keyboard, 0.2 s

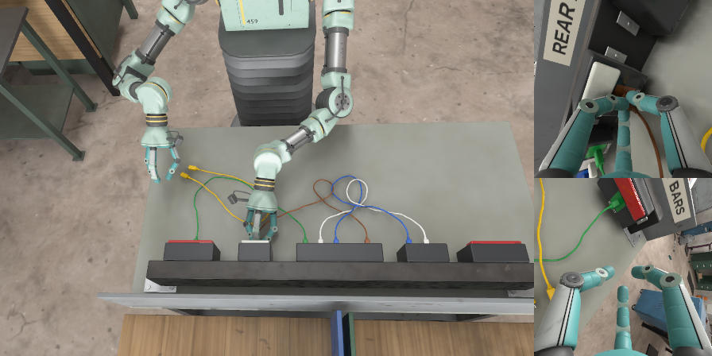R -390 992 482, -5 63 -77, -89 -39 -25, 29, tips 0 -23 147, 19 11 147, -20 11 147. L -108 1073 302, -16 43 -89, -80 48 37, 4, tips 0 14 146, -1 1 138, -13 -6 145. Base. Camera 1988, -7 90 42, 100 7 0

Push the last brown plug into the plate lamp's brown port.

L> w2 x4 thumb -1 4 3 index 5 -2 5 middle -4 -3 5
